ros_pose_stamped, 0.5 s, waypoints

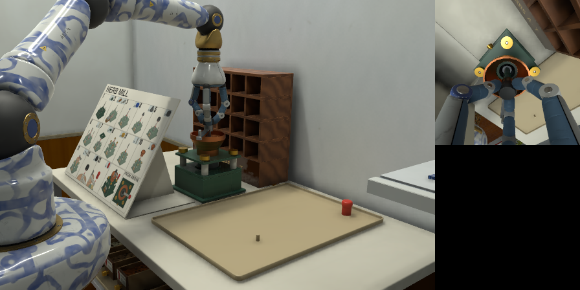R 589 205 1018, 0 -1 -100, 30 -95 1, 23, tips 0 -19 145, 18 6 145, -15 13 145. Base. Camera -52 -717 1219, 57 79 -23, 81 -59 1
pose: {position: {x: 0.5895, y: 0.2049, z: 1.0178}, orientation: {x: 0.988, y: 0.153, z: -0.001, w: 0.004}}
gripper: {position: 0.0226}
thumb: {thumb_x: 0.0000, thumb_y: -0.0193, thumb_z: 0.1450}
index: {index_x: 0.0179, index_y: 0.0064, index_z: 0.1454}
middle: {middle_x: -0.0149, middle_y: 0.0127, middle_z: 0.1454}
base: {forward: 0.0000, left: 0.0000, turn_left: 0.000}

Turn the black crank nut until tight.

pose: {position: {x: 0.5896, y: 0.2046, z: 1.0209}, orientation: {x: 0.988, y: 0.153, z: -0.001, w: 0.005}}
gripper: {position: 0.0257}
thumb: {thumb_x: 0.0000, thumb_y: -0.0207, thumb_z: 0.1452}
index: {index_x: 0.0188, index_y: 0.0070, index_z: 0.1454}
middle: {middle_x: -0.0159, middle_y: 0.0127, middle_z: 0.1461}
base: {forward: 0.0000, left: 0.0001, turn_left: 0.000}
